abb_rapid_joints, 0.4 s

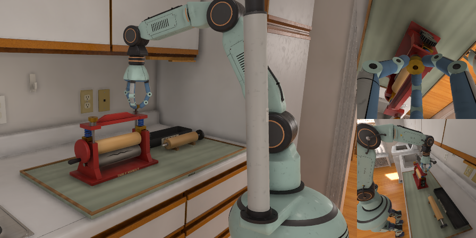R joints -11 16 84 -1 74 -168, 489 96 233, -1 0 -100, -100 1 1, 22, tips 0 -21 146, 17 9 146, -15 9 146. Torso joints 292. Base. Camera -379 868 426, 63 -75 -21, -76 -65 4
MoveAbsJ [-11.3,15.7,84.2,-1.0,73.9,-168.1], vmax, fine, tool0;
g_MoveTo 22.5;
Set_thumb [0.0,-20.9,146.3];
Set_index [16.8,8.5,145.6];
Set_middle [-15.5,9.1,145.6];
Set_torso [291.8];
Set_base [0.0,0.0,0.0];

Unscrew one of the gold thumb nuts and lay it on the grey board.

MoveAbsJ [-11.4,14.2,83.2,-1.0,76.3,-166.5], vmax, fine, tool0;
g_MoveTo 7.5;
Set_thumb [0.0,-6.2,139.9];
Set_index [3.5,-2.2,137.7];
Set_middle [-1.5,-3.6,136.7];
